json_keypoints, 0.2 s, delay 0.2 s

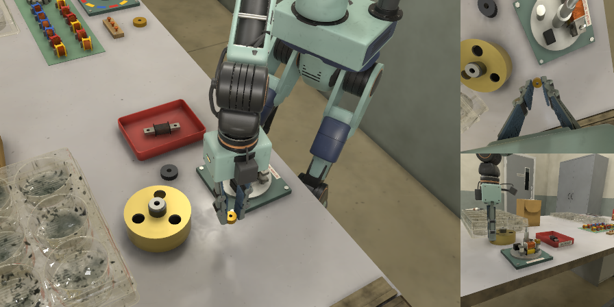R 636 167 75, 0 0 -100, -85 53 0, 21. Base. Camera 1084 451 755, -59 -39 -71, -59 80 5
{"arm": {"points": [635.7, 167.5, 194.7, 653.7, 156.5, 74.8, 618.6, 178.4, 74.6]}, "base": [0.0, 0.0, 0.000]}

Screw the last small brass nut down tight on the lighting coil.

{"arm": {"points": [587.7, 162.1, 239.7, 602.6, 167.4, 119.7, 572.3, 155.3, 119.8]}, "base": [0.0, -0.1, 0.000]}
